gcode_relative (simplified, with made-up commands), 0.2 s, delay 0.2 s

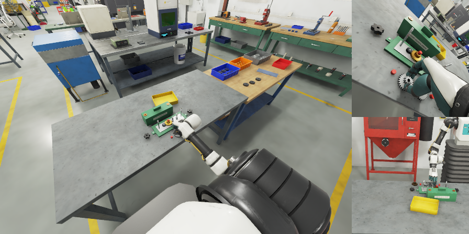R 441 -344 26, 0 0 -100, 100 1 0, 21, tips 15 28 124, 24 64 126, 7 63 125, -10 40 62, -21 40 57. Base. Head -36 47. Camera 55 -51 709, 55 -39 -74, -58 -81 0

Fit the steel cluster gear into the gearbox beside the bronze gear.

G91 G1 X-0.1 Y0.5 Z3.6 A0.0 B0.0 C0.0 S5.6
M100 (thumb) 0.1 1.5 -0.9
M100 (ring) 0.1 0.4 -1.5
M100 (little) -0.1 0.4 -1.5
